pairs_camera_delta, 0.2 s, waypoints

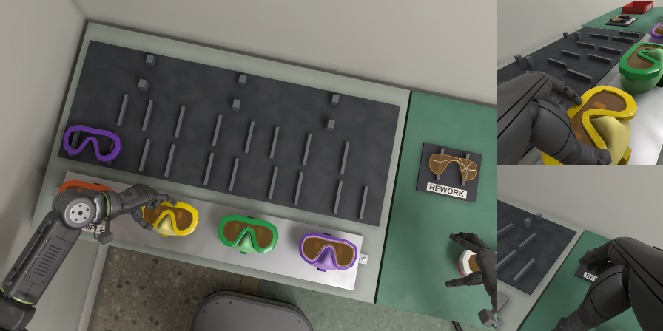R 418 194 943, -46 4 89, 18 -97 14, 81, tips 12 -9 104, 18 87 105, 3 88 106, -10 88 102, -23 85 88. L -203 111 1060, 41 49 77, -71 70 -7, 42, tips 17 -3 105, 15 -78 105, 5 -37 62, -8 -34 55, -18 -33 50. Base. Camera 1146, 1 -14 -99

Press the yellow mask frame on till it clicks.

R: position x=-1 y=-2 z=+0 rotation rx=-0.1 ry=+0.1 rz=+0.0 thumb thumb_x=+0 thumb_y=+0 thumb_z=+0 index index_x=+0 index_y=-1 index_z=+0 middle middle_x=+0 middle_y=+0 middle_z=+0 ring ring_x=+0 ring_y=+0 ring_z=+0 little little_x=+0 little_y=+2 little_z=-1 | L: position x=-10 y=-15 z=-23 rotation rx=-0.5 ry=-0.2 rz=-0.6 grip=+15 thumb thumb_x=-4 thumb_y=+12 thumb_z=-1 index index_x=-3 index_y=-10 index_z=-1 middle middle_x=+0 middle_y=+0 middle_z=+0 ring ring_x=+0 ring_y=+0 ring_z=+0 little little_x=+0 little_y=+0 little_z=+0 | base forward=+0 left=+0 turn_left=+0.0
